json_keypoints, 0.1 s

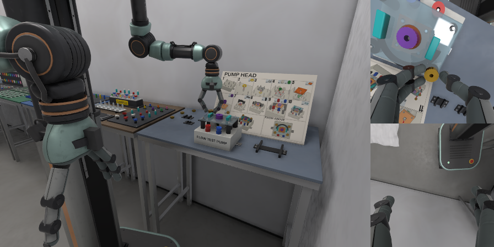R 182 -290 137, 0 0 -100, 0 100 0, 126, tips 0 -75 146, 12 74 147, -12 74 147. L 323 334 123, -1 0 -100, -100 -6 1, 22, tips 0 21 146, 12 -19 146, -12 -19 146. Base. Camera 412 -512 374, -22 91 -35, 97 23 -2
{"right": {"points": [182.1, -289.6, 257.5, 181.9, -362.7, 137.5, 181.9, -216.6, 137.5], "thumb": [0.0, -74.9, 145.6], "index": [11.5, 73.6, 146.7], "middle": [-11.5, 73.6, 146.7]}, "left": {"points": [323.9, 333.8, 242.9, 302.1, 332.4, 123.0, 344.4, 335.0, 122.8], "thumb": [0.0, 20.7, 145.6], "index": [11.5, -18.6, 146.5], "middle": [-11.5, -18.9, 146.3]}, "base": [0.0, 0.0, 0.000]}

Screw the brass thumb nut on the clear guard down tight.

{"right": {"points": [182.0, -289.5, 257.6, 181.7, -362.5, 137.5, 181.7, -216.4, 137.6]}, "left": {"points": [324.1, 333.2, 242.9, 304.5, 321.0, 123.1, 342.5, 344.7, 122.8], "thumb": [0.0, 21.0, 145.5], "index": [11.5, -20.6, 146.5], "middle": [-11.5, -19.5, 146.3]}}
